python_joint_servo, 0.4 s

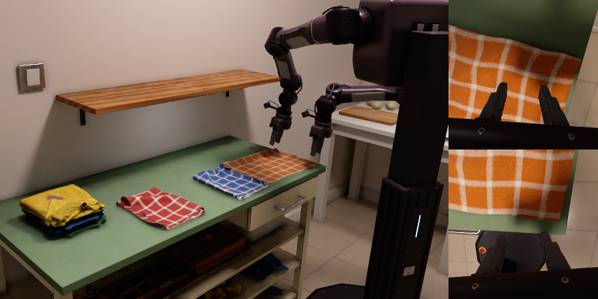R joints 28 5 -59 74 -68 -61 90, 377 67 861, 5 9 -100, 55 -83 -5, 46. L joints 76 16 -124 63 -52 -8 -4, 551 174 861, 14 15 -98, 55 -83 -4, 43. Torso joints 903. Base. Camera -1178 1110 1492, 88 -35 -33, -36 -93 4
right.servo_j([0.490, 0.081, -1.034, 1.284, -1.192, -1.070, 1.577])
right.gripper.move(0.046)
left.servo_j([1.330, 0.274, -2.167, 1.092, -0.905, -0.138, -0.075])
left.gripper.move(0.043)
torso.move(0.903)
base.move(0.000, 0.000, 0.000)

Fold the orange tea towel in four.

right.servo_j([0.486, 0.084, -1.036, 1.294, -1.193, -1.074, 1.582])
left.servo_j([1.334, 0.280, -2.166, 1.106, -0.906, -0.146, -0.069])
base.move(0.052, 0.019, -0.115)
